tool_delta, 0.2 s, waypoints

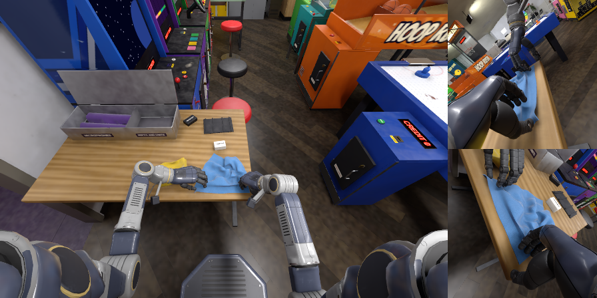R 104 693 308, 3 100 -3, -62 4 79, 41, tips 15 19 124, 21 75 125, 4 75 125, -12 75 122, -28 76 109. L -108 686 328, 36 93 7, -91 37 -17, 34, tips 15 -23 124, 21 -71 126, 4 -71 125, -13 -72 121, -27 -74 109. Base. Head 0 52. Camera 710, 0 79 61, 100 0 0

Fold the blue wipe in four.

R501500503501500500501t500500500i500501500m500501501r500500500l500500500 L499504502500500500509t499510501i500500500m500500500r500500500l500500500 B500500500
